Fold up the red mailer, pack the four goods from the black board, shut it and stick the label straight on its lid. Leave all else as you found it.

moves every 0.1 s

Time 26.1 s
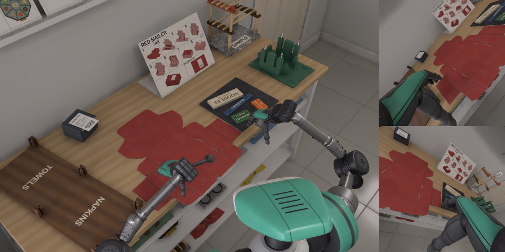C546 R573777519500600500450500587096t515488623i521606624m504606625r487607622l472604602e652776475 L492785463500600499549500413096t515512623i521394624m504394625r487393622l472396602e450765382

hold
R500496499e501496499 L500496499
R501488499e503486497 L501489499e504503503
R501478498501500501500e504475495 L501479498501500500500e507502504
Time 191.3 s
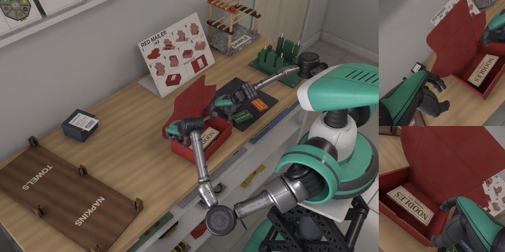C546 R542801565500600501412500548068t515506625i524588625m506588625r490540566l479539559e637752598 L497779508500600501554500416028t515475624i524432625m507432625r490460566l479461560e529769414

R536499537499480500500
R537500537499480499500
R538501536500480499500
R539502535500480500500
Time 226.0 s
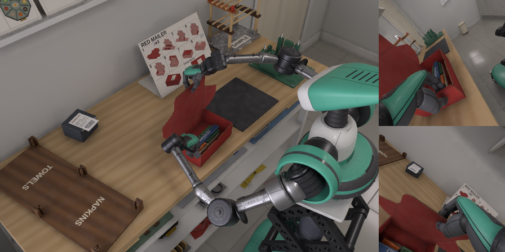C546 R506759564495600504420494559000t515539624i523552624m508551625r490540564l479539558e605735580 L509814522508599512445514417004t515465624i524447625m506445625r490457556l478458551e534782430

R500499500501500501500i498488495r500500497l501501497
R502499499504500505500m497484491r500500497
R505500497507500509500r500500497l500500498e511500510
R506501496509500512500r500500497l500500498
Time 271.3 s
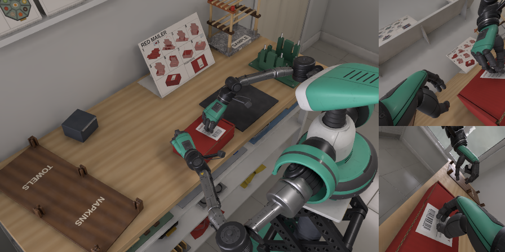C546 R530806551487599507434496425007t512536625i524558625m506558625r490540566l479540559e629757595 L496791517472576558533565431030t515476624i524431625m507431625r490460566l478461560e537759391

R489506511t504513496m500496498
R484506513t502508498i499497500m500498500r500500497l500500497
R482505514r500500497
R483505515l500500498
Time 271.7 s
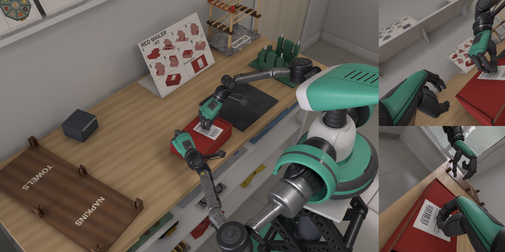C546 R524806555487599506434496425000t516543623i523553624m506555624r490540563l479540556e625757593 L497791517472576558533565431030t515476624i524431625m507431625r490460566l478461560e537759391

R484505515t500503499m500499499r500501497l500501498
R484506515t500504499i500499500m500498499l500501498
R483506516t500502499i500501500m500499499r500500497l501501498
R483506516t500501500r500501498l500501498
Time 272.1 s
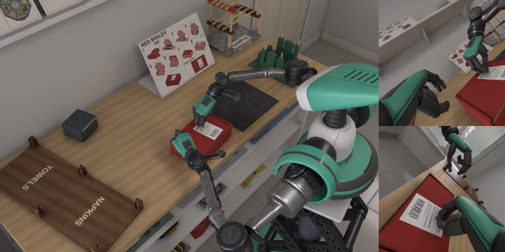C546 R518806560487599506435496424000t516544622i523553624m506554624r490540560l479541554e620758590 L497791517472576558533565431030t515476624i524431625m507431625r490460566l478461560e537759391

R484503516t500499500i500502501m500501501
R493486513t500495501i501505501m500504501r500501501l500500501e497489500
R506468511t499487502i501511502m500510502r500499504
R523462513t500483502i501514501m500514501l500499503
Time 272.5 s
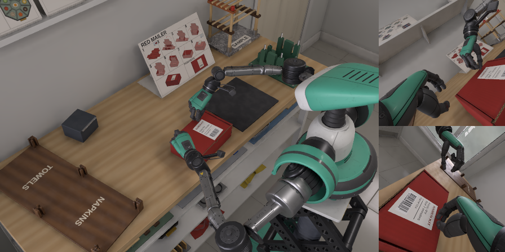C546 R515800566487599506434497425004t515539623i524558625m506558625r490541560l478541554e618754590 L496792517472577558533564431030t515476624i524431625m507431625r490460566l478461560e537759391

R537470517t500486501l500499503
R544478522i500506500r500500502
R546482523r500500502
R546485523r500500502l500500502
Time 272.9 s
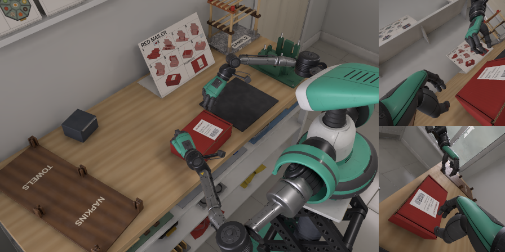C546 R532790574487599507434496425029t515525624i524569625m506569625r490540563l478540557e635751597 L497791517472576558533564431030t515476624i524431625m507431625r490460566l478461560e537759391

R545485522r500500502e543491510
R537487518r500500502
R527491513l501499502
R514495507
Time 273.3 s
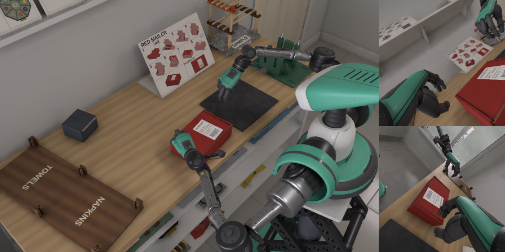C546 R547784581487599507434496425029t515525624i524569625m506569625r490540566l478540559e650749600 L497791517472576558533564431030t515476624i524431625m507431625r490460566l478461560e537759391

R505499503
hold
R500500500
hold
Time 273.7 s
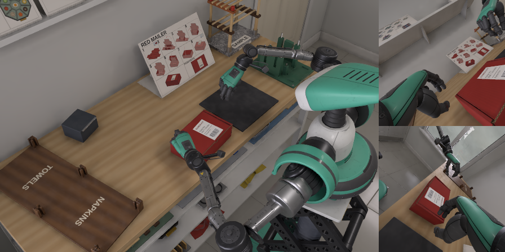C546 R549784582487599507434497425029t515525624i524569625m506569625r490540566l479539560e651748600 L496791517472577558533564431030t515476624i524431625m507431625r490460566l478461560e537759391

hold
R500499500
R500499500 L501500500
hold
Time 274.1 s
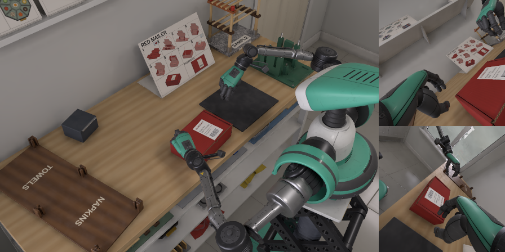C546 R549784582487599507434497425029t515525624i524569625m506569625r490540566l479539560e651748600 L497791517472577558533564431030t515476624i524431625m507431625r490460566l478461560e537759391

hold
hold
hold
hold
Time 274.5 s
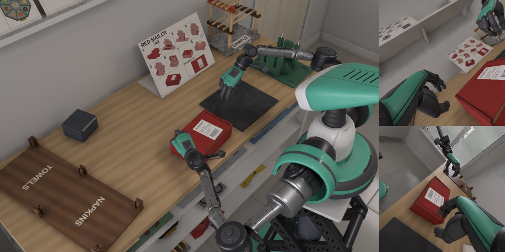C546 R549784582487599507434497425029t515525624i524569625m506569625r490540566l479539560e651748600 L497791517472577558533564431030t515476624i524431625m507431625r490460566l478461560e537759391

done
